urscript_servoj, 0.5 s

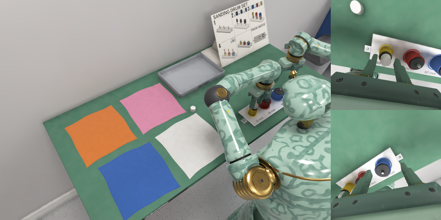R joints 139 75 -95 121 -120 134 -160, 441 -345 115, -1 1 -100, -34 -94 0, 72. L joints 131 -10 -91 87 145 -105 129, 420 -129 80, -1 0 -100, 0 -100 0, 42. Torso joints 131. Base. Camera 27 675 958, 53 -38 -76, -58 -82 0
servoj([2.4230, 1.3035, -1.6496, 2.1186, -2.0972, 2.3363, -2.7988]) # right
rq_move(87) # right
servoj([2.2919, -0.1679, -1.5864, 1.5232, 2.5249, -1.8285, 2.2520]) # left
rq_move(158) # left
set_torso([0.131])
set_base([0.000, 0.000, 0.0000])

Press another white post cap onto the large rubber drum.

servoj([2.4065, 1.2692, -1.6378, 2.1193, -2.0845, 2.3134, -2.7696]) # right
servoj([2.3484, -0.0879, -1.5411, 1.5648, 2.6162, -1.8989, 2.1904]) # left
